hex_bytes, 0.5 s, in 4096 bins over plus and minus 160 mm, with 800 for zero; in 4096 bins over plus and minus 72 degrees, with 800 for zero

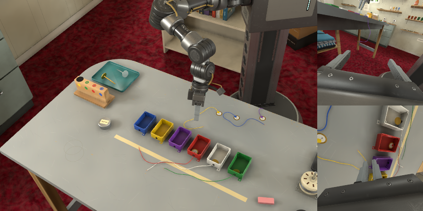R 61 1135 975, -14 92 -36, -13 -38 -91, 13. L 674 1317 1088, -99 13 7, 7 3 100, 110. Camera 2062, -6 73 68, 100 8 0

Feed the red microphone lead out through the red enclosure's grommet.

80A75A7F181E80F624E1B800800800800800800000
